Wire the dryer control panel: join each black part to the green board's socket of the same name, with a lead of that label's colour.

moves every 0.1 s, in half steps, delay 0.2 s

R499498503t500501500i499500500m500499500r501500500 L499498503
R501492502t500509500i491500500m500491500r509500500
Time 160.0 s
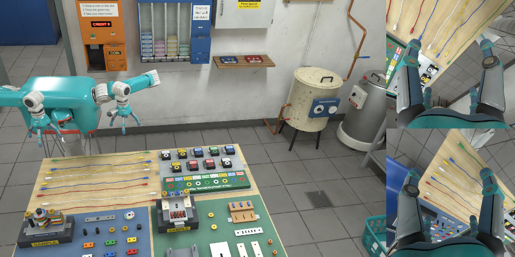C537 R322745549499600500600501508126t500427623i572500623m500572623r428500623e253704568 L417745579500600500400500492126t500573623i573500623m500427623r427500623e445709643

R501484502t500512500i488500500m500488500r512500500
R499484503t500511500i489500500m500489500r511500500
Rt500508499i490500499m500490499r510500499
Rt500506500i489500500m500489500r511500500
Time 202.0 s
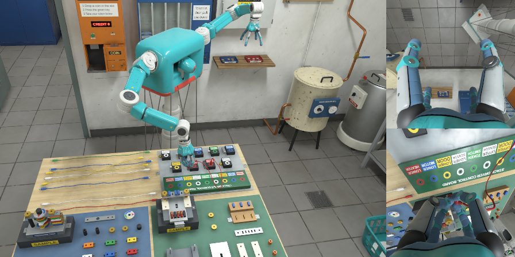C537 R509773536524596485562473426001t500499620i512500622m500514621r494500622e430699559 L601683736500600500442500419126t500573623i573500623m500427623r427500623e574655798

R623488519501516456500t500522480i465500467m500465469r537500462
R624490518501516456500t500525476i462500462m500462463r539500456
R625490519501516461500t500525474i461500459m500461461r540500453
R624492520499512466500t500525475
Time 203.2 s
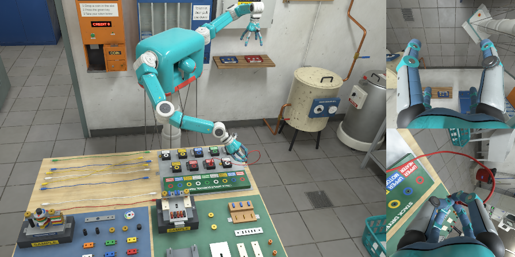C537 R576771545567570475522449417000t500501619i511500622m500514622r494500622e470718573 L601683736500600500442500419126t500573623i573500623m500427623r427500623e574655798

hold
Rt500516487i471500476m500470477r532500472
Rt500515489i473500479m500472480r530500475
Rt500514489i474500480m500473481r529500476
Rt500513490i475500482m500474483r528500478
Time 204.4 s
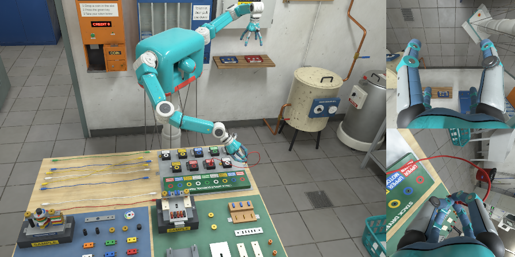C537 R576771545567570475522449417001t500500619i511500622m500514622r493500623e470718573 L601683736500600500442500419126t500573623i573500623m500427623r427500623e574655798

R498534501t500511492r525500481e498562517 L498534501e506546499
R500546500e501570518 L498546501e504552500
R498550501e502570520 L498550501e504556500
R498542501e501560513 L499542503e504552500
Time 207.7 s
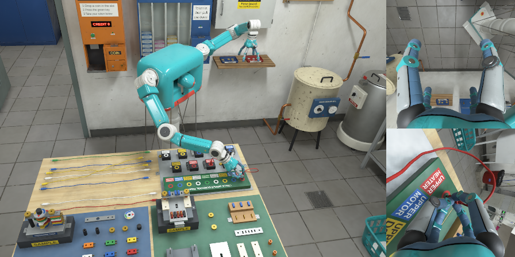C537 R576803547568571482521457412001t500500619i511500622m500514622r493500623e473759584 L601710736500600500442500419126t500573623i573500623m500427623r427500623e579689796

R498510501t500513491i476500483m500476484r527500479
Rt500515489i473500480m500473481r530500476
Rt500517486i471500476m500470477r532500472
Rt500518485i470500474m500469475r533500469
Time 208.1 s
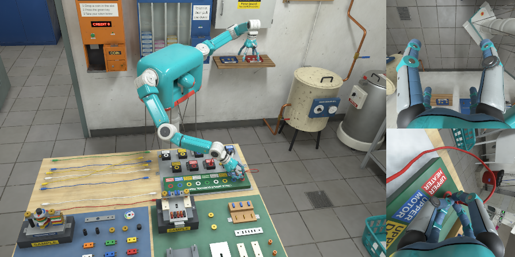C537 R576804547568571482521457412001t500500620i511500622m500514622r493500623e473759584 L600710736500600500442500419126t500573623i573500623m500427623r427500623e579689796

hold
Rr533500470
R500510500
R500516500
R498520501
R500522500
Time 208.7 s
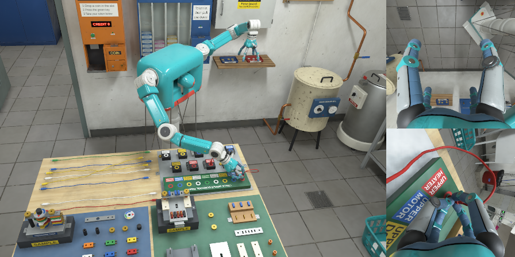C537 R576804547569571482521457412000t500501619i511500622m500514622r493500623e473759584 L600710736500600500442500419126t500573623i573500623m500427623r427500623e579689796

R500522500
R500526500
R500528500i470500475
Rm500468476
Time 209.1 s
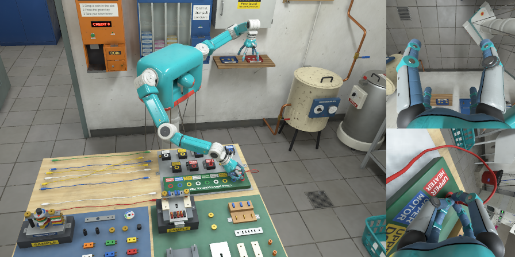C537 R576805547569570481521456413000t500501619i511500622m500515622r493500622e474759585 L600709736500600500442500419126t500573623i573500623m500427623r427500623e579689796

Rt500517486
hold
R500524500
R500516500
R500508500
R500500500
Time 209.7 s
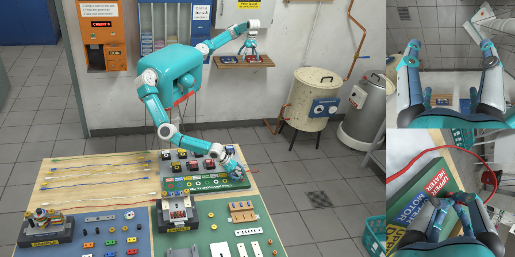C537 R576805547569570482521456412000t500501619i511500622m500515622r493500622e473759585 L600710736500600500442500419126t500573623i573500623m500427623r427500623e579689796

R500494500
hold
R500494500t500515488i473500478m500471479r531500474
Rt500512491i477500483m500475484r527500479
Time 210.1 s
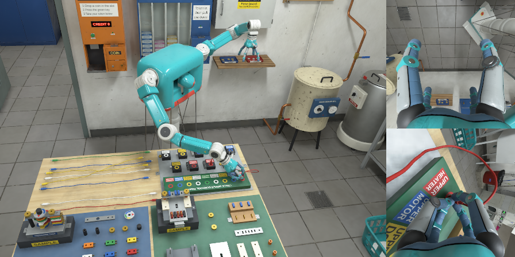C537 R576805547568571482522457412000t500501619i511500622m500515622r493500622e473759584 L601710736500600500442500419126t500573623i573500623m500427623r427500623e579689796

hold
Rt500510493i481500487m500479488r522500484
R500496500t500504498i493500497m500492497r508500496
R500498500t500499500i501500500m500501500r499500500
Rt500498500i502500500m500502500r498500500
R501496502t500496499i503500499m500503499r498500499
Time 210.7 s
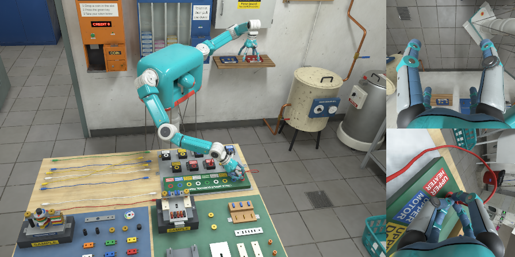C537 R576805547568571482521457412001t500500620i512500622m500515622r492500623e473759584 L601710736500600500442500419126t500573623i573500623m500427623r427500623e579689796

R500494500t500495500i504500499m500503499r497500499
R497488502t500484502i512500500m500511500r489500499
R484470504t500483504i514500501m500513501r490500500
R469452506t500486503i510500501m500508501
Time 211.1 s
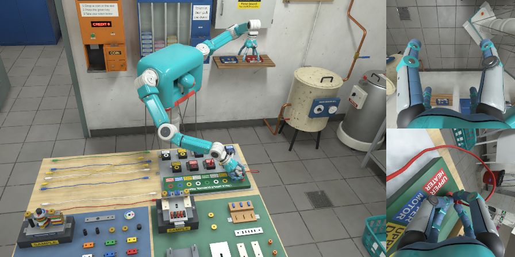C537 R576804547568571482521457412009t500496619i515500622m500519622r488500623e473759584 L601710736500600500442500419126t500573623i573500623m500427623r427500623e579689796

R454426496i501500501m500501501r495500501
R444408481t500497501i496500501m500496501
R427418456m500494500
R414440436t500499500m500495500
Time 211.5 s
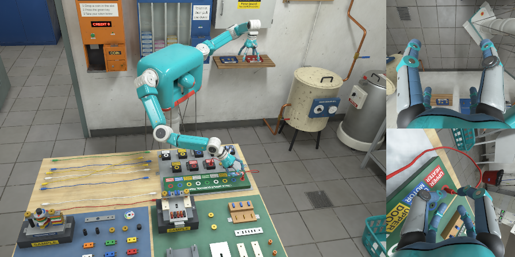C537 R569791546568571482521457412034t500480623i525500623m500528623r479500623e463759578 L601710736500600500442500419126t500573623i573500623m500427623r427500623e579689796

R403460428
R395476430m500498500
R386484440e406484479
R382488453
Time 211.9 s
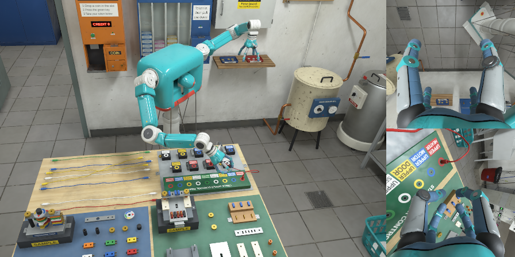C537 R549780532568571482521457412030t500479623i522500623m500523623r479500623e446755571 L601710736500600500442500419126t500573623i573500623m500427623r427500623e579689796

R380494471506506499500
R384496485513514499500
R401496498526526502500
R421496510537536500500
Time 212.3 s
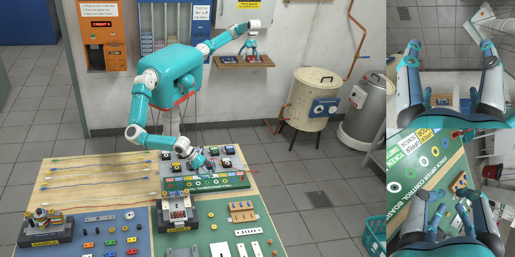C537 R523778523568571482518460410030t500479623i521500623m500522623r479500623e424753570 L601710736500600500442500419126t500573623i573500623m500427623r427500623e579689796

R433496515541540500500
R438496516541542500500
R442496519541542500500
R444496520541540500500
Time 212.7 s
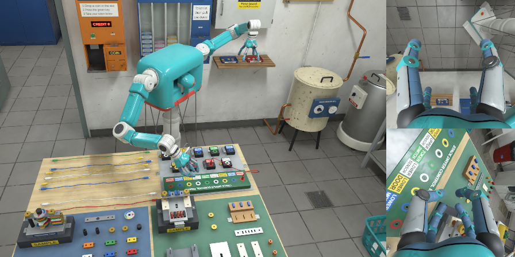C537 R506778525563576484492486401030t500479623i521500623m500522623r479500623e412753573 L601710736500600500442500419126t500573623i573500623m500427623r427500623e579689796

R447498520541540500500
R448498522541542500500
R450496521541542500500
R453496522541540500500
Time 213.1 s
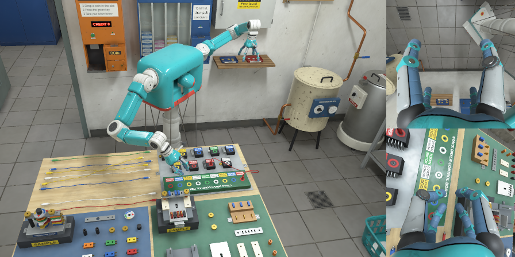C537 R494777530559580489461517409030t500479623i521500623m500522623r479500623e405753577 L601710736500600500442500419126t500573623i573500623m500427623r427500623e579689796

R453498522541540500500
R454498524541542500500
R454500524541542500500
R454500524541540500500
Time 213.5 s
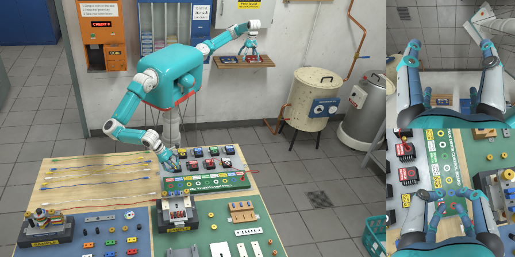C537 R483777535557582497436541435030t500479623i521500623m500522623r479500623e398754581 L601710736500600500442500419126t500573623i573500623m500427623r427500623e579689796

R453500522541540500500
R453502522541542500500
R452504525541542500500
R450506526541540500500
